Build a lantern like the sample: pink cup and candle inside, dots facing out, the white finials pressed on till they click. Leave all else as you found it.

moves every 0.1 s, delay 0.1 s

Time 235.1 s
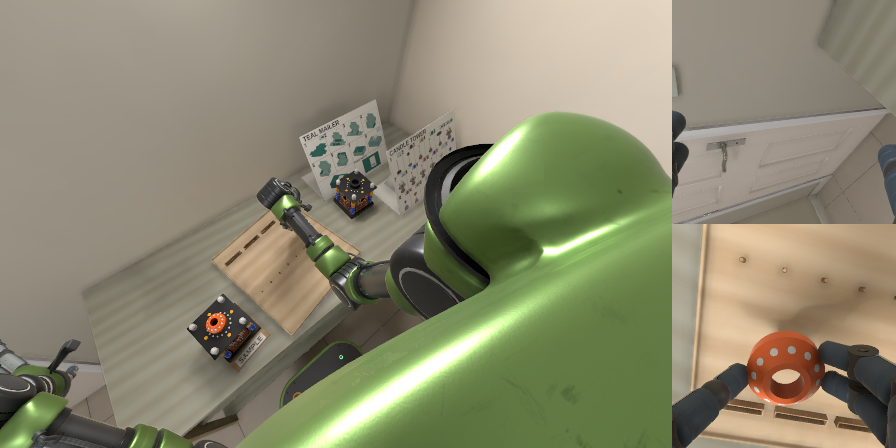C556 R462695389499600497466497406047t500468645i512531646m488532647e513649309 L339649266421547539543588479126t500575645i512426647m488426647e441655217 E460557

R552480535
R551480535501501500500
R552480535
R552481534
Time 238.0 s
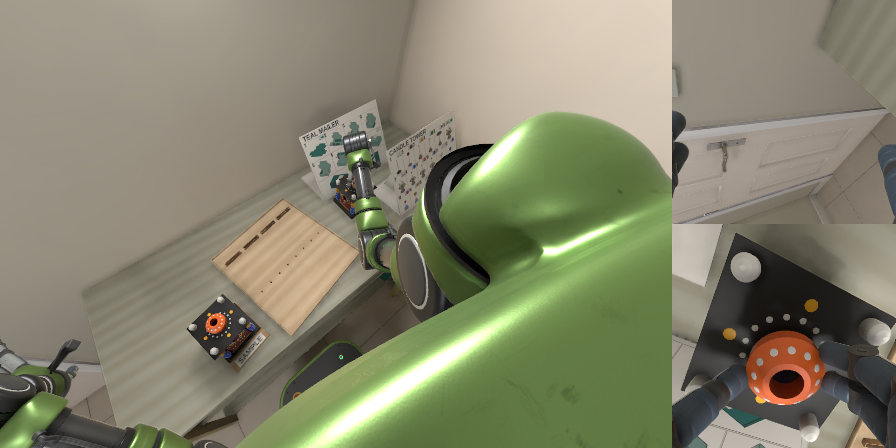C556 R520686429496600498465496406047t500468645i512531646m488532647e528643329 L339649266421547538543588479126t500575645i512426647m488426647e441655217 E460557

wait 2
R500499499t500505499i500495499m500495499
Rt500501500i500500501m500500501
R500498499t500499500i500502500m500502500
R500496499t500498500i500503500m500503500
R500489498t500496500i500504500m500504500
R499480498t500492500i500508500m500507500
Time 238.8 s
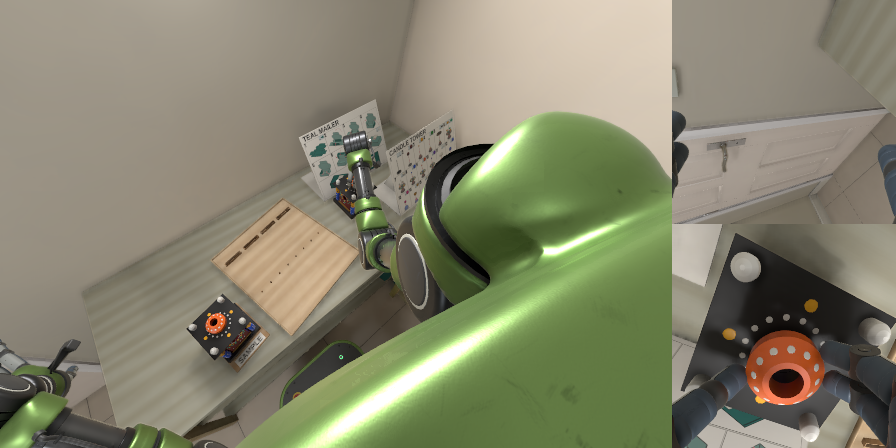C556 R520686429496600498465496406051t500466645i512533647m488534647e528643329 L339649266421547538543588479126t500575645i512426647m488426647e441655217 E460557

R492471493t500484500i500515500m500515500
R482466487t500483500i500517500m500516500
R468466479
R458468472
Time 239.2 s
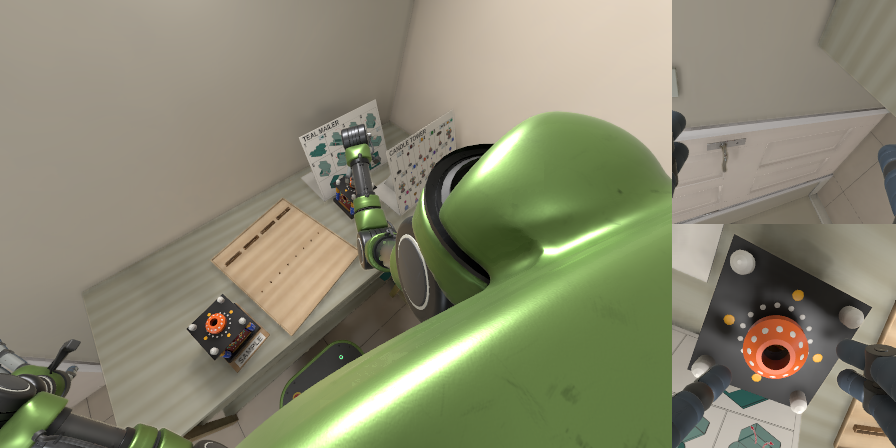C556 R517677427496600498465497406078t500452645i512547647m488547647e527643329 L339649266421547538543588479126t500575645i512426647m488426647e441655217 E460557

R452471468
R450474466
R451479468
R456483471
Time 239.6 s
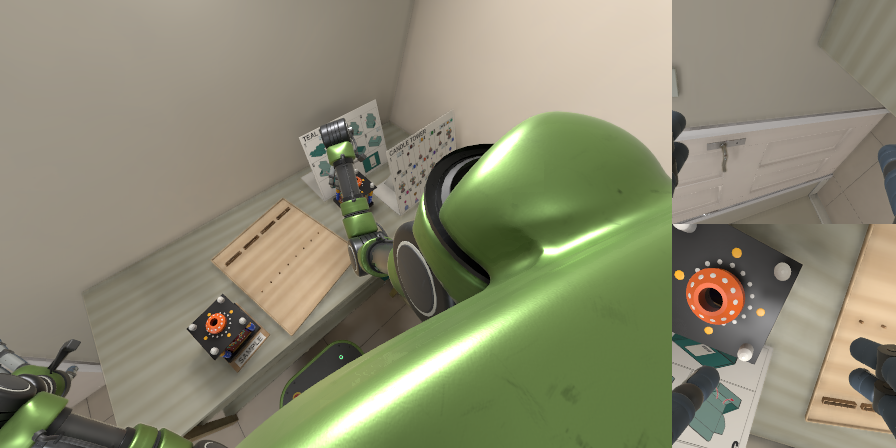C556 R504668418496600498465497406089t500446645i512553647m488553647e522644326 L339649266421547538543588479126t500575645i512426647m488426647e441655217 E460557

R466491477
R477498484
R488502491
hold
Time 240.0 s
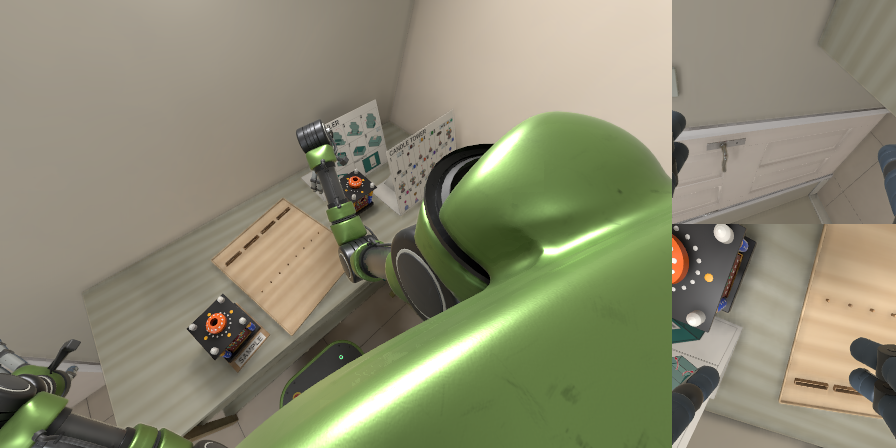C556 R489663409496600498465497406090t500446645i512553647m488553647e517645323 L339649266421547538543588479126t500575645i512426647m488426647e441655217 E460557

hold
hold
hold
hold
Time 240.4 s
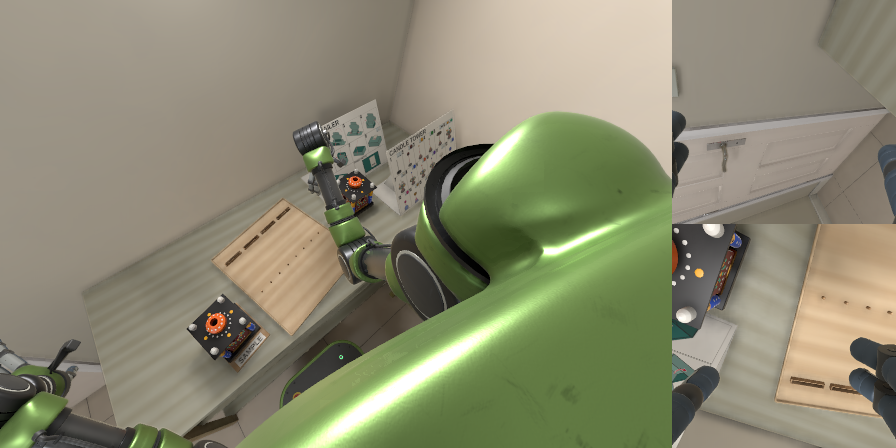C556 R487663408496600498465496406090t500446645i512553647m488553647e516645322 L339649266421547539543588479126t500575645i512426647m488426647e441655217 E460557

hold
hold
hold
hold
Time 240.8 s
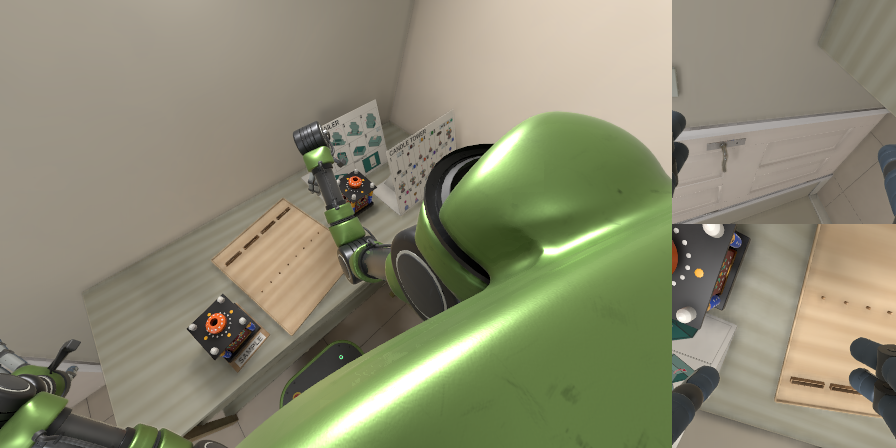C556 R487663408496600498465496406090t500446645i512553647m488553647e516645322 L339649266421547539543588479126t500575645i512426647m488426647e441655217 E460557

hold
hold
hold
hold
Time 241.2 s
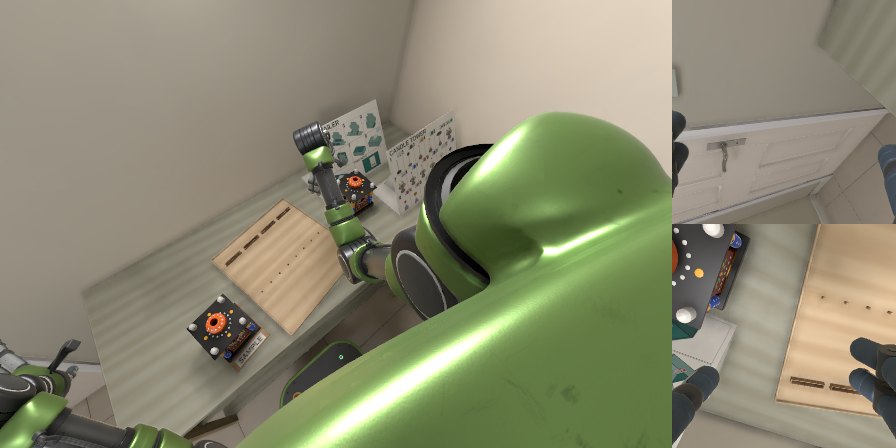C556 R487663408496600498465496406090t500446645i512553647m488553647e516645322 L339649266421547539543588479126t500575645i512426647m488426647e441655217 E460557

done
